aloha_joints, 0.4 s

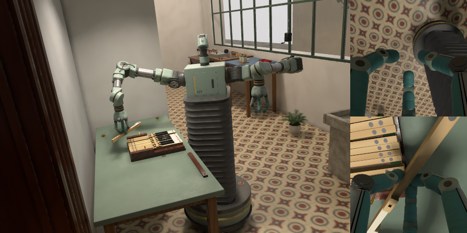R joints -28 114 3 101 -90 69 -83, 392 -520 123, 2 1 -100, -23 -97 -2, 7, tips 0 -15 146, 5 8 143, -5 8 143. L joints 114 69 -102 126 -115 115 -40, 371 331 220, 0 0 -100, 52 -85 0, 32, tips 0 24 147, 20 -12 147, -21 -12 147. Torso joints 349. Base. Camera 2028 217 771, -92 -22 -31, -19 97 -12
[1.988, 1.198, -1.774, 2.191, -2.006, 2.003, -0.703, 0.22, 0.000, 0.024, 0.147, 0.020, -0.012, 0.147, -0.021, -0.012, 0.147, -0.497, 1.993, 0.047, 1.763, -1.578, 1.203, -1.447, 0.05, 0.000, -0.015, 0.146, 0.005, 0.008, 0.143, -0.005, 0.008, 0.143, 0.349, 0.000, 0.000, 0.000]

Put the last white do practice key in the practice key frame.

[1.988, 1.198, -1.774, 2.191, -2.007, 2.003, -0.703, 0.22, 0.000, 0.024, 0.147, 0.020, -0.012, 0.147, -0.020, -0.012, 0.147, -0.364, 1.984, -0.022, 2.107, -1.753, 1.162, -0.514, 0.07, 0.000, 0.008, 0.133, -0.014, -0.007, 0.127, 0.014, -0.008, 0.126, 0.349, 0.000, 0.000, 0.000]
